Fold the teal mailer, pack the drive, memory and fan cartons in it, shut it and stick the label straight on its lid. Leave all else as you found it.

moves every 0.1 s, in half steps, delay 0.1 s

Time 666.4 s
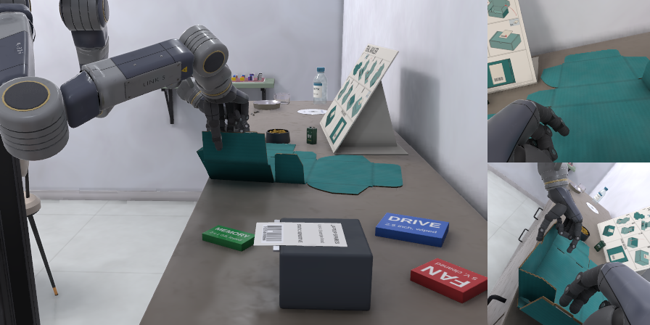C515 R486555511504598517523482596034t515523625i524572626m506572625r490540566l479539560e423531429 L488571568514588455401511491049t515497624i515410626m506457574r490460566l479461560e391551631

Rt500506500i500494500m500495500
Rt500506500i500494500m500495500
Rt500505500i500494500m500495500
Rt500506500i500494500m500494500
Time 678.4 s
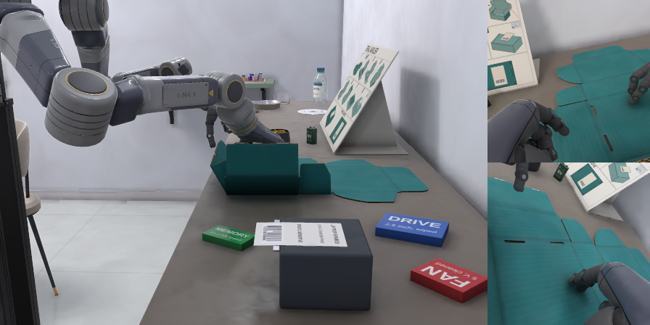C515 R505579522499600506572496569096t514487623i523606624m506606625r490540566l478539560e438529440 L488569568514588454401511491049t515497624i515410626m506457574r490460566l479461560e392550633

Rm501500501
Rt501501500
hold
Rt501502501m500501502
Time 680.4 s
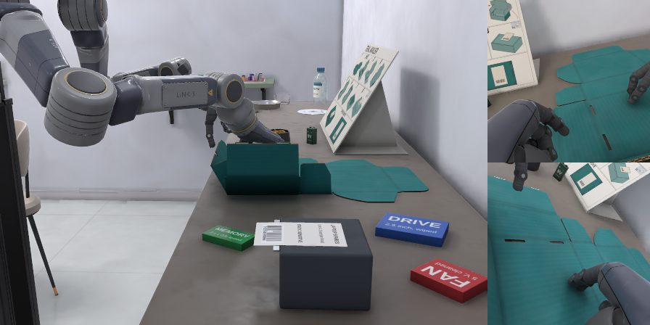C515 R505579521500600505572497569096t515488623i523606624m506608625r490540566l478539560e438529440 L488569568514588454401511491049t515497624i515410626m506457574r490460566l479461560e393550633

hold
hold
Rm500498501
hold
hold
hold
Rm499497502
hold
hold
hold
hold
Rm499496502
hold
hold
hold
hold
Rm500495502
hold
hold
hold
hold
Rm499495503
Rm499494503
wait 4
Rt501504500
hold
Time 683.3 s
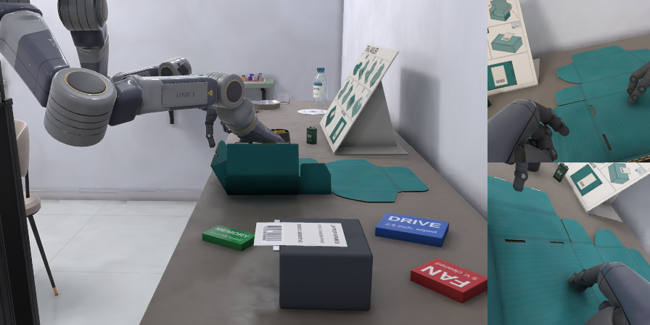C515 R505579522500600506572496569096t515488623i523606624m506607626r490540566l478539560e438529440 L488569568514588454401511491049t515497624i515410626m506457574r490460566l479461560e393550633

Rm500494501
hold
hold
Rm499493502
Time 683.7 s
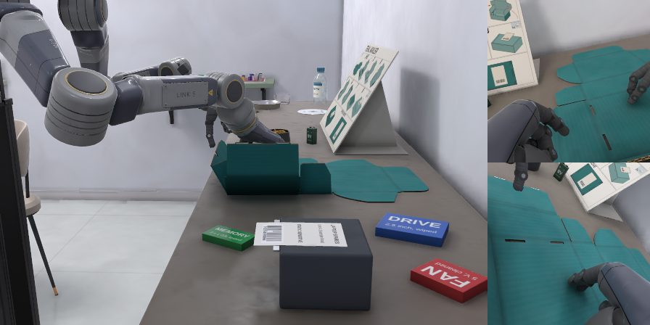C515 R505579522500600505572496569096t515487622i523606624m506607625r490540566l478539560e438529440 L488569568514588454401511491049t515497624i515410626m506457574r490460566l479461560e393550633

hold
hold
hold
hold
hold
Rm500492502
Rm500492503
hold
hold
hold
hold
hold
Rm499492502
hold
Rt500505501m499491502
hold
hold
hold
R495530496
Rm500491502
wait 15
Rm499490502
hold
hold
hold
hold
hold
hold
hold
hold
hold
Rm500490503
Rt499505501
hold
hold
hold
hold
hold
hold
Rm499490502
hold
hold
hold
hold
hold
hold
Rm500490502
hold
hold
hold
hold
hold
hold
hold
hold
hold
L503504499
L513508499500494500500
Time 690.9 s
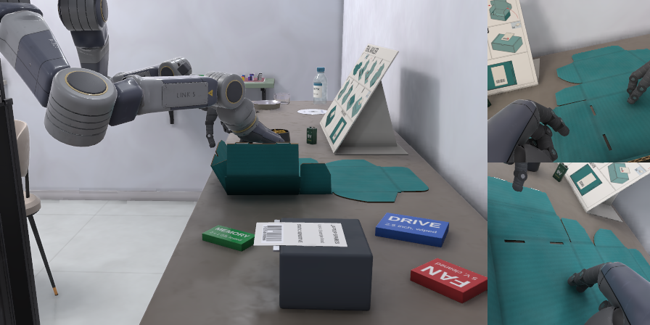C515 R505579522500600506572496569096t515487622i523606624m506607625r490540566l478539560e438529440 L488569569514588454401511491049t515497624i515410626m506457574r490460566l479461560e393550633

L527508498500490500500
L538498498500492500500
L546488499500496500500
L550488498498494493500
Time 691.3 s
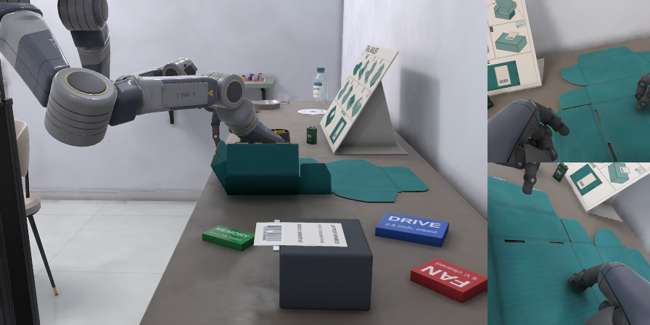C515 R505579522500600506572496569096t515487622i523606624m506607625r490540566l478539560e438529440 L493569568516588455402511486049t515497624i515410626m506457574r490460566l479461560e397553630

L549490496497492486500
L544490487497490481500
L538490474496488477500
L524490462496492477500
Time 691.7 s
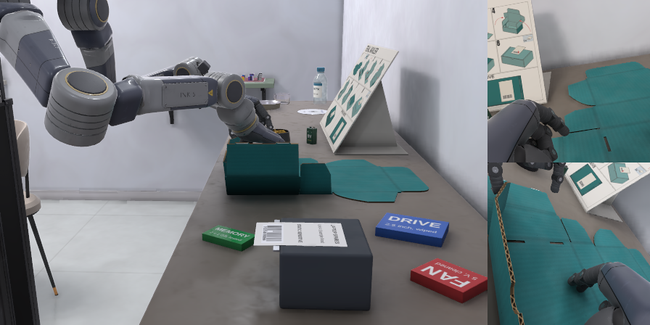C515 R505579522500600506572496569096t515487622i523606624m506606625r490540566l478539560e438529440 L504566567526585455404519480051t514499624i515410626m506457574r490460566l479461560e402556625

L510488454497498480500t502497500
L496488451500506485500e499508480
L488492450499516491500e509498504
L482498452500522496500t503499501e515490521
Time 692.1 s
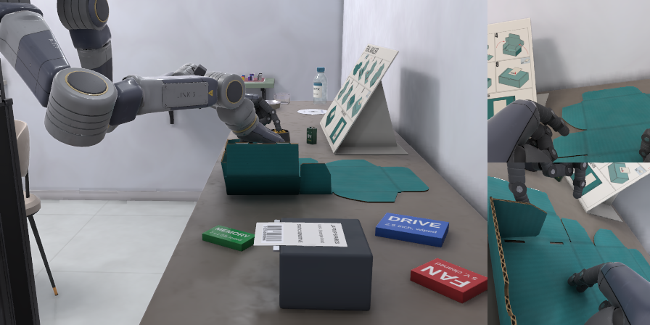C515 R505579522500600506572496569096t515487622i523606624m506606625r490540566l478539560e438529440 L507563558539580454408533479049t513497624i515410626m506457574r490460566l479461560e401560616

L478504453500524500500
L471510458500522500500
L466514465500518500500t502501500
L468514477500510500500
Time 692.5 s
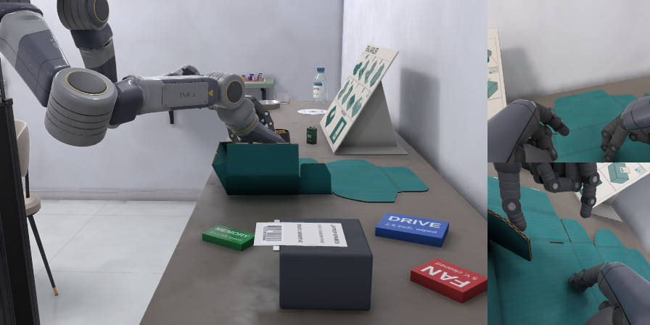C515 R506579522500600506572496569096t515487622i523606624m506606625r490540566l478539560e438529440 L502562547532579448406534495047t515495625i515410626m506457574r490460566l479461560e403558621

L475514486
L494504498t501502499
L516496509
L530494523499492502500t500503499
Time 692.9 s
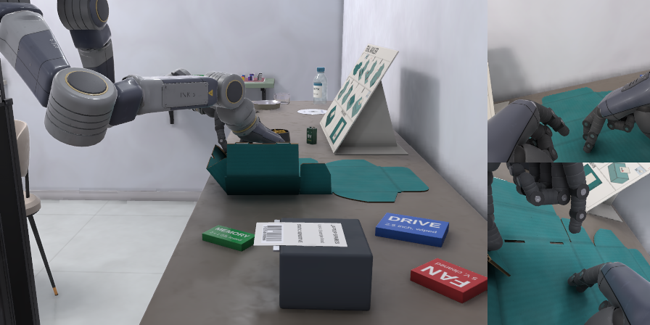C515 R505579522500600506572496569096t515487622i523606624m506607625r490540566l478539560e438529440 L497564544530579446406535499047t516495625i515410626m506457574r490460566l479461560e401557621

L534494533500484500500t499502500
L530496538500478500500
L524500542500476500500t499501500
L518502548499478502500t499500500
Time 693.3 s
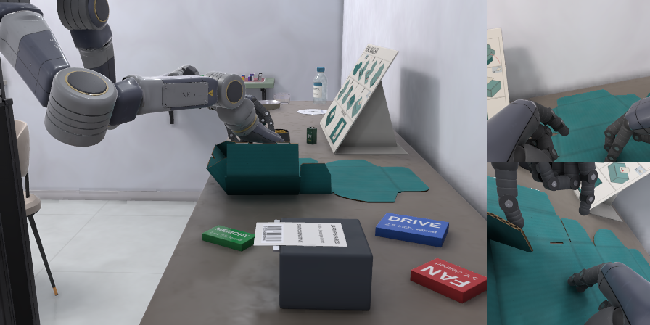C515 R505579522500600506572496569096t515487622i523606624m506606625r490540566l478539560e438529440 L504562551535579450407534489050t516498624i515410626m506457574r490460566l479461560e402559618

L509504547500480506500t499499500
L503504542501486509500
L498502532501494509500
L497502518
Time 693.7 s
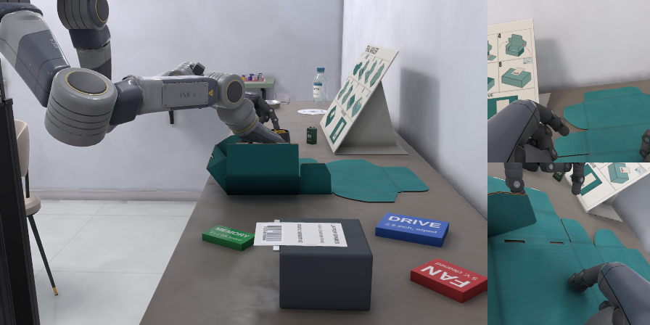C515 R505579522500600506572496569096t515487622i523606624m506607625r490540566l478539560e438529440 L506562561538580455408530476049t515498624i515410626m506457574r490460566l479461560e399560615

L498504506501500503500
L500504500
hold
hold
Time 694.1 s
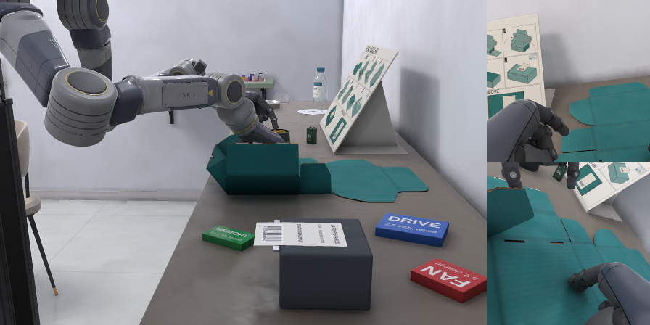C515 R505579522500600506572496569096t515487622i523606624m506606625r490540566l478539560e438529440 L506562563537582455407528475049t515497624i515410626m506457574r490460566l479461560e400559617

hold
hold
Rm499489502 L503506499
hold
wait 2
